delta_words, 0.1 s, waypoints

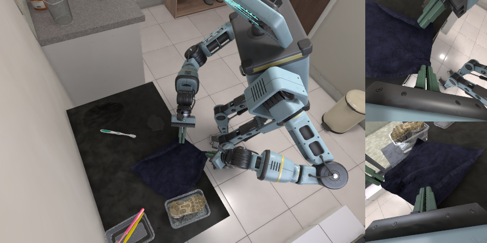R 68 985 492, -2 71 -70, -100 0 3, 4. L 197 982 423, -44 79 41, 67 -1 74, 5. Camera 1796, 6 85 52, 100 -7 0

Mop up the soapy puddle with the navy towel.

R up 14 away 4 tipaway 0 close 4 L left 8 up 12 near 2 cw 4 open 1
